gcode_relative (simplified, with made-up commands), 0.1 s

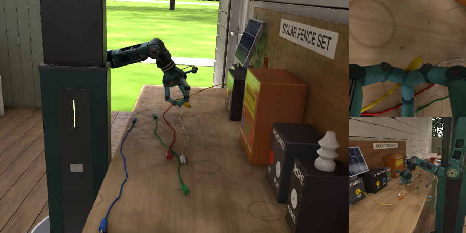R -45 -397 57, -51 -37 -78, -82 48 31, 2, tips 0 -11 136, 5 3 133, -9 5 136. Base. Camera -1440 -303 469, 95 -4 -32, -3 -100 5

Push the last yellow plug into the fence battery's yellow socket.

G91 G1 X4.8 Y-5.7 Z5.2 A-1.0 B1.4 C2.5 S0.0
M100 (thumb) 0.0 1.3 -1.7
M100 (index) -2.0 -1.0 -1.9
M100 (middle) 2.1 -1.0 -1.8
